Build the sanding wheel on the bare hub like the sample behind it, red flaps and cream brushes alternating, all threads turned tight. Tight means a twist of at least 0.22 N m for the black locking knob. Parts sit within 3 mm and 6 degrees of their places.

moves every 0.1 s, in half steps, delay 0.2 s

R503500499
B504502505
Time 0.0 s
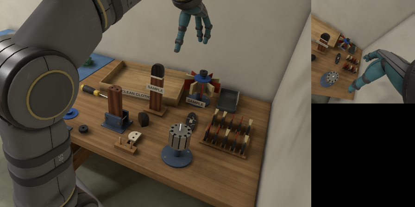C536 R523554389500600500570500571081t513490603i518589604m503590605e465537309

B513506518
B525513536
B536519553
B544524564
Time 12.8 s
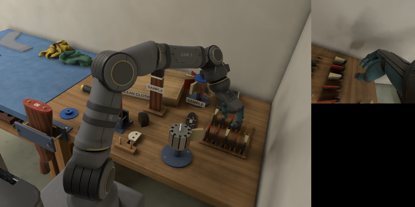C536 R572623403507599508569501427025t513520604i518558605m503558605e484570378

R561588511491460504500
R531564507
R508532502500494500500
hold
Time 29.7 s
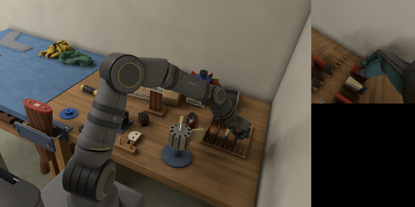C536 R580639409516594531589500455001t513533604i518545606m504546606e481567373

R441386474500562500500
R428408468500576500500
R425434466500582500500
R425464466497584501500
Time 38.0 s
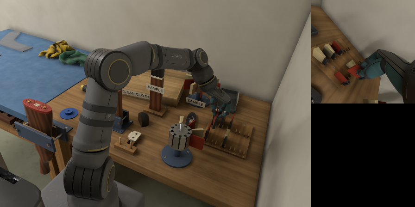C536 R556622415500600500596500474001t513531604i518543606m503546605e472561362

R366474478499420502500
R374496481500426500500
R389506483500434500500
R425518490499454502500
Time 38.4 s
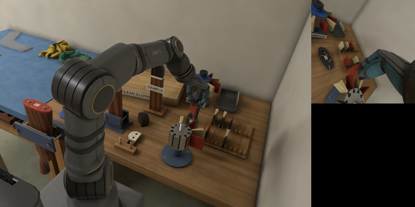C536 R532613411500600501598500521001t513531604i518543606m503546605e471560330

R458526496499474502500
R484522500
hold
R500502500499500502500
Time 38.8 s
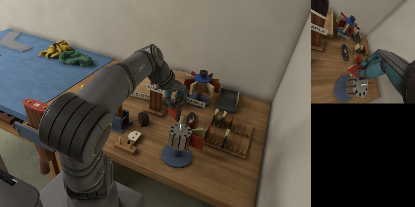C536 R520616409500600501589499546001t513531604i518543606m503546605e472563320

Rt502506498i499496498
hold
hold
hold
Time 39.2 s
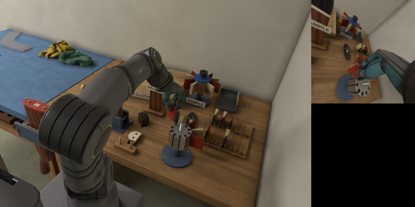C536 R519617409500600500589500546001t513531604i518543606m503546605e472563320

R501502503502508492500
R501506503504514486500
R500506504504516486500
R501506503502510489500
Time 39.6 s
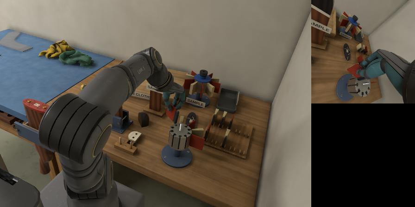C536 R519617409502600501590498544001t513532604i517544606m503546605e471563320

R503508502500506496500
R502514501
R503516499
R502514497
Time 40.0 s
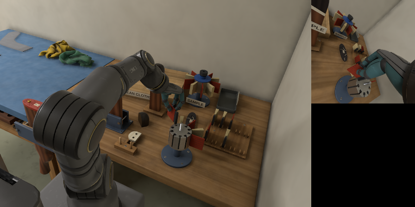C536 R519618409508600502592492538001t513532604i517544606m503546605e470562322

hold
hold
R503500499
hold
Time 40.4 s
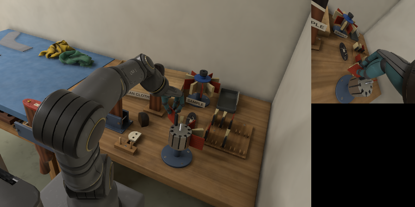C536 R520620409508600502592492538001t513532604i517544606m503546605e470562321

hold
hold
hold
R502508501
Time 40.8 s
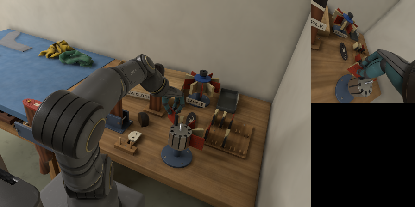C536 R520620408508600502592492538001t513532604i517544606m503546605e470562321

R502520501
R502540501
R502554501
R502552501
R500538500
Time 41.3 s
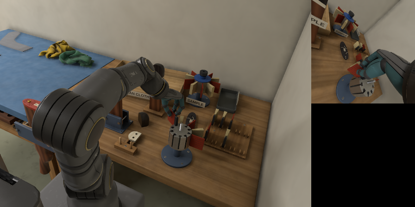C536 R520625409508600502592492538001t513532604i517544606m503546605e469562323

R500518500
hold
R502502501
hold
